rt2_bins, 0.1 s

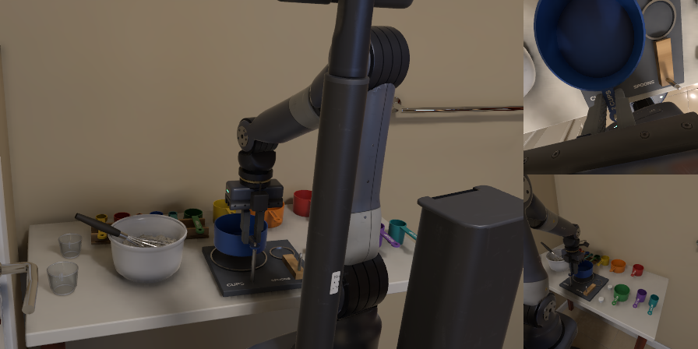R 349 13 947, -1 0 -100, -23 -97 0, 15. Base. Camera -577 593 1491, 79 -51 -35, -52 -85 7

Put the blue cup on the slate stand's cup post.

0 128 128 126 128 128 128 235 128 128 128
